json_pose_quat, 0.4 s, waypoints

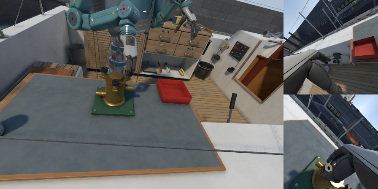R 384 -284 175, 0 0 -100, 78 -63 0, 27, tips 16 26 124, 23 68 125, 6 68 125. L 368 179 285, 0 0 -100, -100 0 0, 96, tips 15 12 123, 21 -106 124, 4 -106 125. Base. Camera 721 -654 464, -43 65 -63, 73 66 19
{"right": {"position": [0.384, -0.284, 0.175], "rotation": [0.002, 0.903, 0.430, -0.001], "gripper": 0.027, "thumb": [0.016, 0.026, 0.124], "index": [0.023, 0.068, 0.125], "middle": [0.006, 0.068, 0.125]}, "left": {"position": [0.368, 0.179, 0.285], "rotation": [0.000, 0.707, -0.707, 0.000], "gripper": 0.096, "thumb": [0.015, 0.012, 0.123], "index": [0.021, -0.106, 0.124], "middle": [0.004, -0.106, 0.125]}, "base": [0.000, 0.000, 0.000]}

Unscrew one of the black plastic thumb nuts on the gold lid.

{"right": {"rotation": [0.002, 0.903, 0.430, 0.000], "gripper": 0.005, "thumb": [0.017, 0.049, 0.117], "index": [0.022, 0.058, 0.122], "middle": [0.006, 0.057, 0.121]}, "left": {"position": [0.369, 0.179, 0.285]}}
